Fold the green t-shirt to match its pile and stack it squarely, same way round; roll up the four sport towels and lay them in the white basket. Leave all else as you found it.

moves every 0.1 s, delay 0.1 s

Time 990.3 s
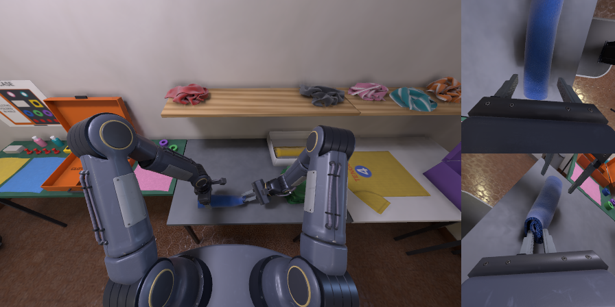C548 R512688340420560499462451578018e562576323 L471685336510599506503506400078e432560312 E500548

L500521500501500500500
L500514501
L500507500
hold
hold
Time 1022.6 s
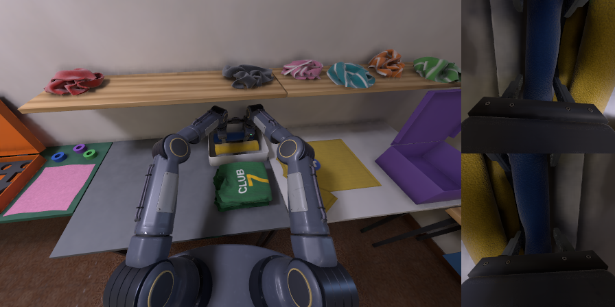C548 R517660428486593535490464593064e549595333 L487660424506593536511536407064e449592333 E500548

R500498498
hold
hold
L500499498
hold
hold
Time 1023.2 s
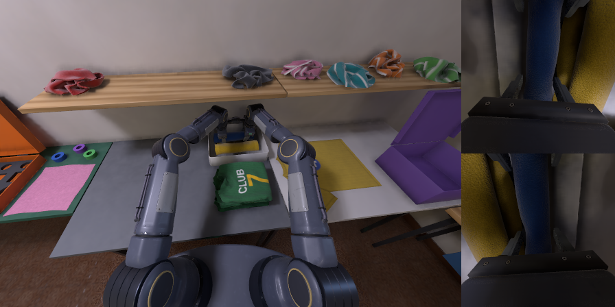C548 R517659427486593534490464593064e549595333 L487659424506593537511536407064e449592332 E500548

R501499498
hold
hold
hold
R499493497502500500500 L500493497501500501500
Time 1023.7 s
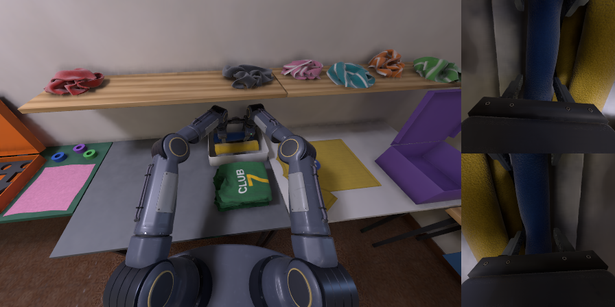C548 R518659427486593535490464593064e550595332 L487659424506593537511536407064e449592332 E500548

R499486495504500500503 L501486494504500501503
R500478491508500501500 L502478490508500501500
R501475487511499502500 L501475488511500501503
R502474483512499502500 L502474484512500502503e488465482
R502477480512500501500 L502478480512500502500e492466480
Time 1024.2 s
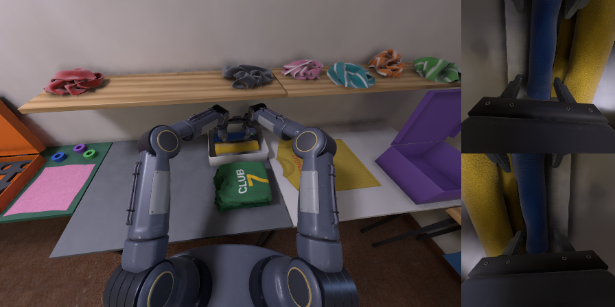C548 R518650423484587546490452587066e556582327 L487650420504587548510548413067e446580328 E500548

R502481477511500501500 L503481477511500501500
R503484475510500502495 L503483475510500501496
R504486473508500501500 L503485474508500501500
R503488472506500501492 L503487473506500501493
R502488471 L503489472504500500500
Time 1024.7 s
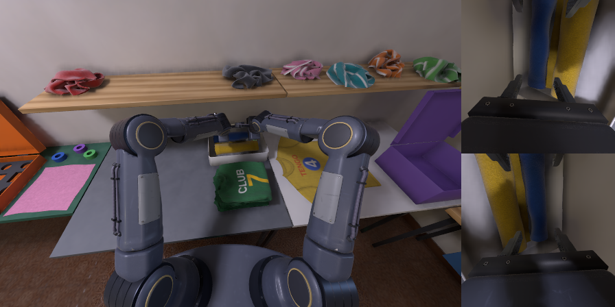C548 R520640409482576563491435576059e562560310 L489640406503576564509564424060e445559313 E500548

R503490471502500500500 L504490472502500500497
R504491471 L504491471501500501500
R503492472501500500496 L503492472501500501500
R503494477 L503494477501500500500
R501496483 L502496483
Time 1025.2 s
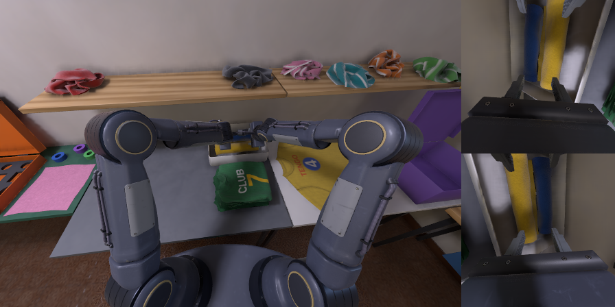C548 R521636396482574565492433574055e562551300 L491636393502574567508566426057e446551304 E500548

R501499491500500500500 L501498491
hold
hold
hold
R501495490501499500500 L501495490501500500497
R502490480502499500496 L502490479502500500494
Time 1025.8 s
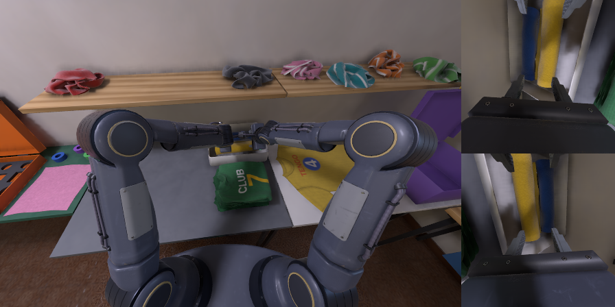C548 R522636393482574565492433574055e563548295 L491636389502574567508567426057e445549300 E500548

R504483469502500500500 L504484468502500500500
R505479463501500500494 L504480463502500500497
R507476461 L503477460500500500500
R508475462497500499500 L501476462497500500500
R512473462493501498500 L496473462493500499500
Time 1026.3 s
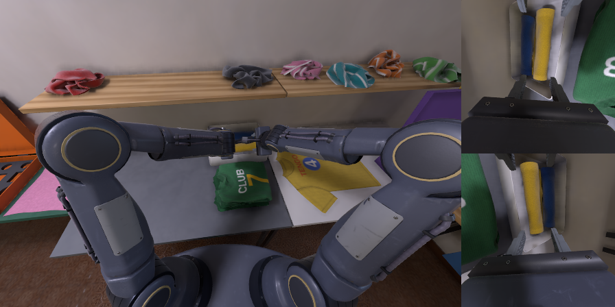C548 R525625375482573566491432572049e568540276 L493626372503573568508568427049e440541286 E500548

R516471462490501499496 L490470461491500499496
R517470464489500499500 L484469461490501499500
R516470468489500499500 L481471464489501499500
R511475476490502500500 L480475470490499498500
R507480485492505501500 L481480476491497497500
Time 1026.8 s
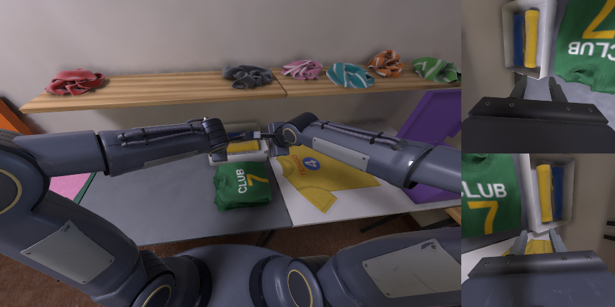C548 R533610357484583553492445583045e575539257 L486610352505583556509555417045e425538269 E500548

R503484492494509503500 L482485481493493495500
R501486494496514506500 L482486484495490494500
R501487496498516507500 L481487485497489493500
R501487497498516506500 L481488485497489493500
R501488497498516506500 L481489486497489493500
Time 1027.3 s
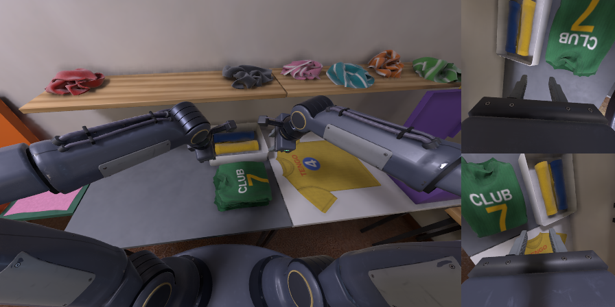C548 R534603353487586549512452587045e575539255 L477603344506587548525546415045e420538260 E500548

R501489497498516507500 L482489487497488493500
R501491497498516507500 L481490488497488493500
R500492497498515506500 L481491489497489493500
R500492498498515506500 L480493490496489493500
R500494498498516506500 L481494491497489493500
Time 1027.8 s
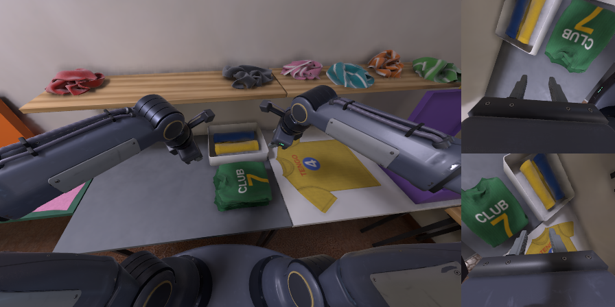C548 R535597352492587549546460579045e575539254 L465597337508589544551534421045e414540247 E500548

R500496498498516506500 L480495492497489493500
R500496498498515506500 L480496493497489494500
R500497498498512506500 L484497495497491495500
R500499499499509504500 L488499496498493496500
R501500499500505502500 L494499498
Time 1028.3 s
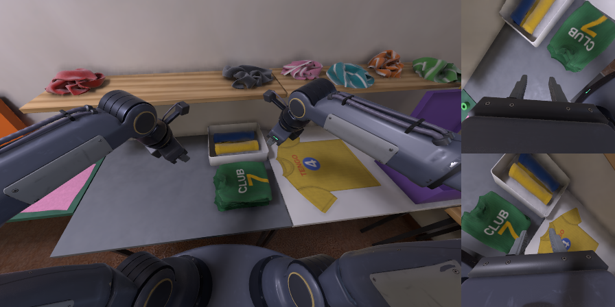C548 R535595352495588547569469566045e575539255 L456595333511591541568523431045e412542240 E500548

R500499499
hold
hold
hold
R500497499e500497501 L500497499e501497500
R500492499e500492501 L500492499e501492500
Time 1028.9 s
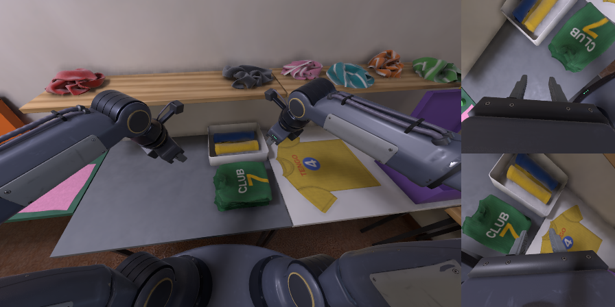C548 R535595352495588547571470564045e575539255 L455595333511591541569523432045e412542240 E500548

R501486499e500486501 L500486499e500486500
R500481499e500481500 L500481499e500481500
R500476499e500479500 L500476499e500479500
R500472499e500479500 L500472499e500479500
R501474499e500479500 L501474499e500479500
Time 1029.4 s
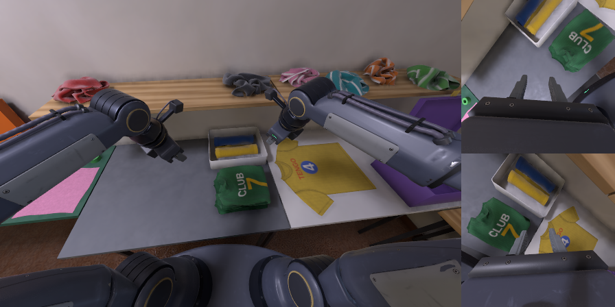C548 R535594352495588547571470564045e575539255 L455594333511591541569523432045e412542240 E500548

R500479499e500479500 L500479499e500479500
R500480499e500479501 L500480499e500479500
R500479499e500479501 L500480499e500480500
R500478499e499479500 L500479499e500479500
R500477499e499478500 L500477499e500479500
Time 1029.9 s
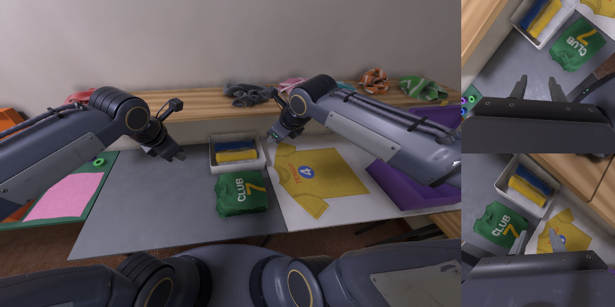C548 R535594352495588547571470564045e575539255 L455594333511591541569523432045e412542240 E500548

R500480499e500479501 L500479499e500479500
R500481499e500480501 L500480499e500479500
R500479499e500479501 L500479499e500479500
R500478499e500479500 L500478499e500479500
R501479499e500479500 L500479499e500479500
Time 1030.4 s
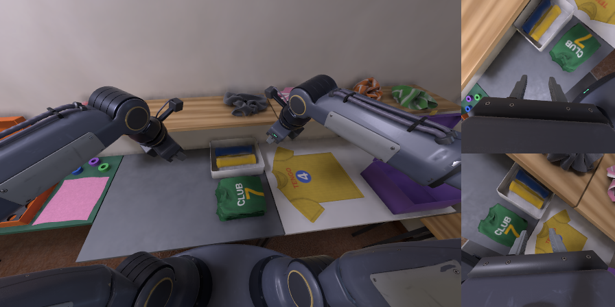C548 R535594352495588547571470564045e575539255 L455594333511591541569523432045e412542240 E500548

R500478499e500479500 L500479499e500479500
R500478499e499479500 L500478499e500479500
R500478499e499479500 L500479499e500479500
R500480499e500479501 L500480499e500479500
R500485499e500480501 L500485499e500479500
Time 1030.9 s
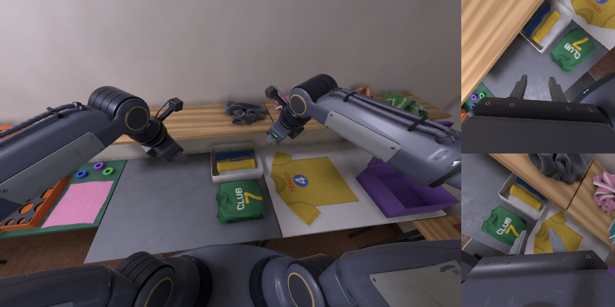C548 R535594352495588547571470564045e575540255 L455594333511591541569523432045e412543240 E500548

R500490499e500484501 L501489499e500484500
R500495499
hold
hold
L500498499
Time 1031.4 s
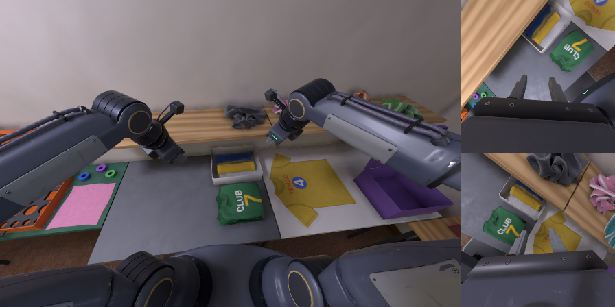C548 R535596352495588547571470564045e575539255 L455596333511591541569523432045e412542240 E500548

hold
R500498499
R498494505500503501500
R495490512501506503504
R492486521502509505500
R489482529503512506507
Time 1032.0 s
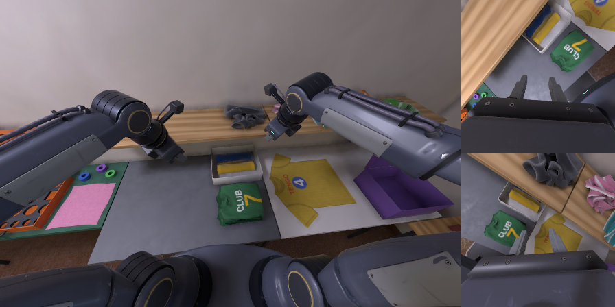C548 R533592358496587549577472557045e574539260 L455595333511591541569523432045e412542240 E500548

R489483533504514507500
R489485535504514507510
R490488536504514507500
R491491536503514507503
R492495536503512507500
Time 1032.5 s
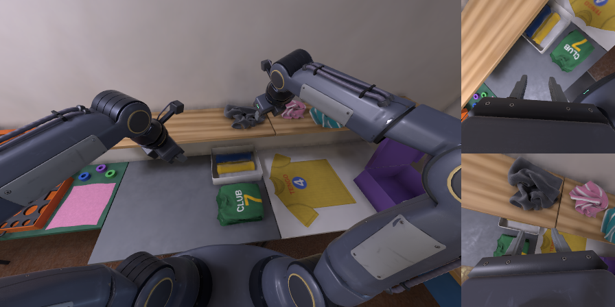C548 R528585375498584554591479536058e570540274 L455595333511591541569523432045e412542240 E500548

R492498537502510507503
R492499538502510508500
R492500539502510508504
R492500540502509507500
R493501540501509507500
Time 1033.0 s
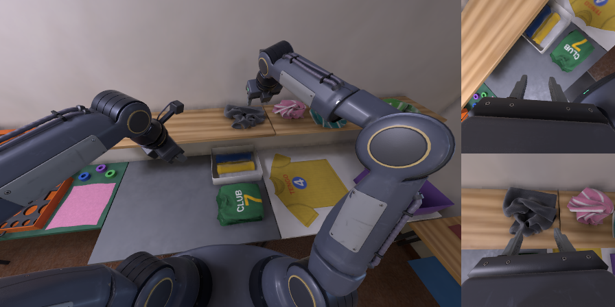C548 R523585399498582557599493514065e559547295 L455595333511591541569523432045e412542240 E500548

R494501534501507506500
R496501525501505505500
R498500513502503503500
hold
hold
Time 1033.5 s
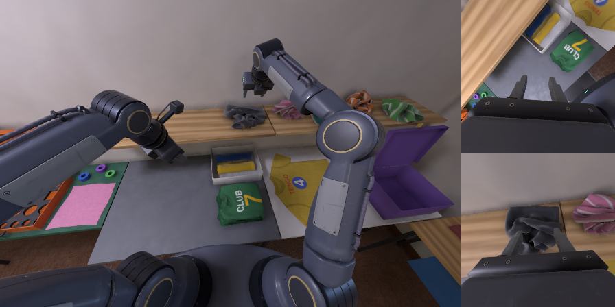C548 R521586410496581558600500506065e554553305 L455595333511591541569523432045e412542239 E500548

hold
R505501505
R509503513500501500494
R513507520501502500500
R515510523502501500489
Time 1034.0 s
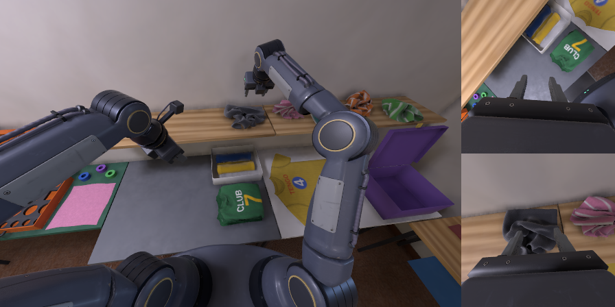C548 R524587415497581559600500505064e553555307 L455595333511591541569523432045e412542240 E500548

R515512523502501500500
R515513523502502500495
R512515522502502500500
R511517520502502500496
R510519518502501500500
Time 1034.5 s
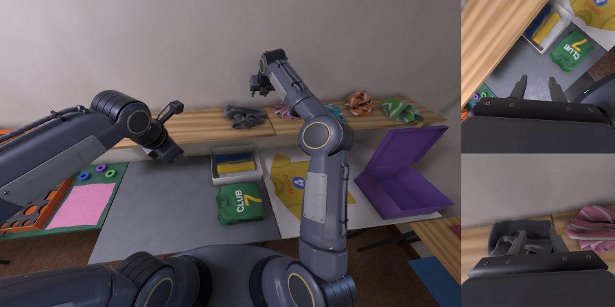C548 R531595427499579561600500502045e552564316 L455595333511591541569523432045e412542239 E500548

R508519515502501500500
R506523513
R505524512501500500497
R504521509
R502516505500500500500
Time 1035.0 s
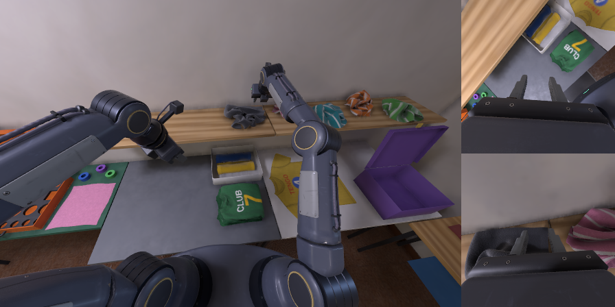C548 R535608436500578563600500501042e552573323 L455595333511591541569523432045e412542239 E500548

R500507501
R500502499
hold
hold
R500502498
R499506498
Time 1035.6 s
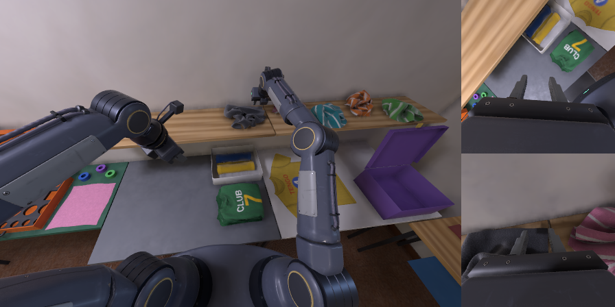C548 R535611437500578563600500501042e552574323 L455595333511591541569523432045e412542239 E500548

R499508498
R499507498
R499507498
R499507498
hold
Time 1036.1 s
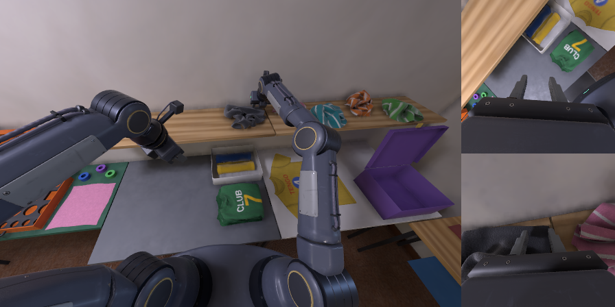C548 R534616436499578563600500501042e553573323 L455595333511591541569523432045e412542239 E500548

hold
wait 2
R501501498
hold
R501501499
R500500499
